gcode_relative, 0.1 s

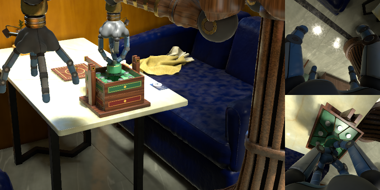R 651 -20 214, 0 0 -100, -71 70 0, 0, tips 0 12 159, 19 0 178, 0 -25 113, -18 0 178. L 489 644 357, 0 0 -100, 77 -64 0, 195, tips 0 110 179, 110 0 179, 0 -110 179, -110 0 179. Base. Camera -433 1657 895, 45 -80 -39, -87 -49 2

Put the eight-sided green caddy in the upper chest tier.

T1 G91 G1 X0.1 Y0.0 Z-3.5 A0.0 B0.0 C0.0 S0.2
